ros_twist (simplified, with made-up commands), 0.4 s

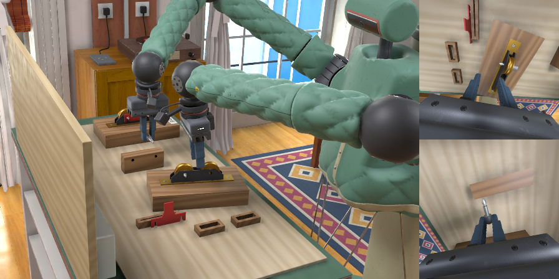R 741 -39 80, 0 -1 -100, 96 26 0, 14. L 640 239 137, -12 -2 -99, 11 -99 0, 38. Camera 857 1442 740, -18 -89 -41, -98 18 5

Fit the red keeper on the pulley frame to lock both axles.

right_twist: {linear: {x: -0.143, y: 0.149, z: 0.017}, angular: {x: 0.00, y: -0.01, z: -0.25}}
right_gripper: {position: 0.000}
left_twist: {linear: {x: 0.152, y: 0.162, z: -0.014}, angular: {x: -0.08, y: 0.41, z: 0.29}}
left_gripper: {position: 0.033}
